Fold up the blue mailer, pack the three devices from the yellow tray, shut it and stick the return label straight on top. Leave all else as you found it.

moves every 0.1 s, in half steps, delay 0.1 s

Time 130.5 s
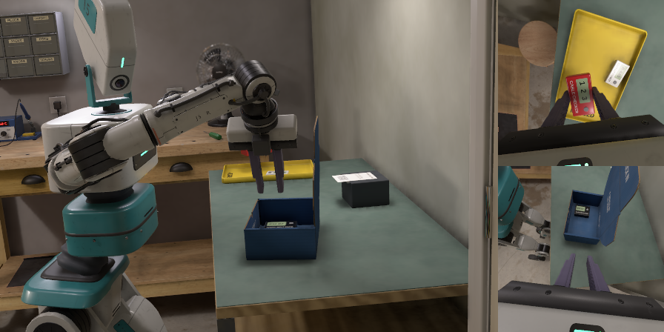C513 R504586569507586550599500486029e429553526 L499614810501600500537500407054e430570789

L513478389500546500500
L512494380498548501500
L511498376497548502500
L513500374497550499500e515486494
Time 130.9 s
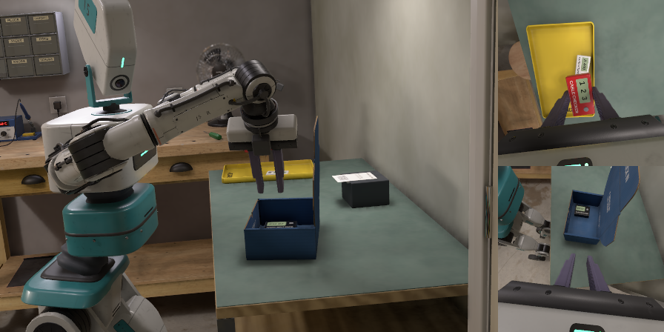C513 R504586569507586550599500486029e430553526 L501609786500600501504501400054e431569788

L514500376497550499500e519478492
L512498377497550499500
L512498377498550501500
L513500374498550501500
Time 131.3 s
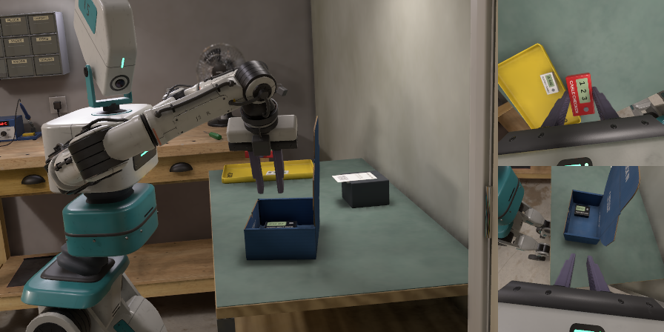C513 R504586569507586550599500486029e429553526 L504609759501600501466501406054e436565787

L513500374497550499500
L512500377497550499500
L514498376498548501500e564462458
L513498374498548501500e568458448
